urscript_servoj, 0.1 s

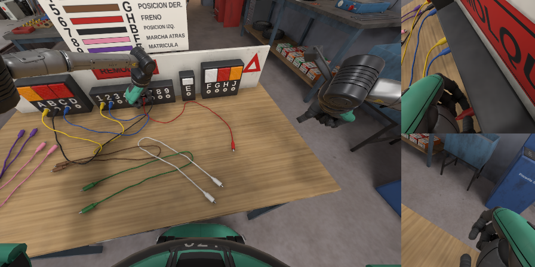R joints 86 78 -81 135 -130 103 -51, 429 -327 135, 25 8 -97, 29 -96 0, 13, tips 17 27 106, 17 67 107, 6 44 74, -9 40 66, -21 39 59. L joints 104 28 -119 68 -96 82 -31, 623 246 32, 25 -19 -95, 21 -95 24, 2, tips 16 -35 106, 18 -58 108, 6 -45 62, -10 -42 56, -22 -41 51. Torso joints 256. Base. Head 0 46. Camera 127 0 452, 61 0 -79, 0 -100 0
servoj([1.5044, 1.3694, -1.4063, 2.3498, -2.2648, 1.8041, -0.8896]) # right
rq_move(220) # right
set_thumb([0.017, 0.027, 0.106]) # right
set_index([0.017, 0.067, 0.107]) # right
set_middle([0.006, 0.044, 0.074]) # right
set_ring([-0.009, 0.040, 0.066]) # right
set_little([-0.021, 0.039, 0.059]) # right
servoj([1.8154, 0.4893, -2.0765, 1.1872, -1.6836, 1.4231, -0.5442]) # left
rq_move(250) # left
set_thumb([0.016, -0.035, 0.106]) # left
set_index([0.018, -0.058, 0.108]) # left
set_middle([0.006, -0.045, 0.062]) # left
set_ring([-0.010, -0.042, 0.056]) # left
set_little([-0.022, -0.041, 0.051]) # left
set_torso([0.256])
set_base([0.000, 0.000, 0.0000])
set_head([0.0001, 0.7986])

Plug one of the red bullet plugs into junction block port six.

servoj([1.5113, 1.2084, -1.4222, 2.2699, -2.2083, 2.0053, -0.6233]) # right
rq_move(221) # right
set_index([0.018, 0.067, 0.107]) # right
set_ring([-0.010, 0.040, 0.066]) # right
servoj([1.8193, 0.4929, -2.0758, 1.1893, -1.6814, 1.4277, -0.5499]) # left
rq_move(245) # left
set_thumb([0.015, -0.032, 0.106]) # left
set_index([0.018, -0.059, 0.108]) # left
set_middle([0.006, -0.044, 0.063]) # left
set_ring([-0.010, -0.042, 0.057]) # left
set_little([-0.021, -0.041, 0.051]) # left
set_base([0.000, 0.000, 0.0002])
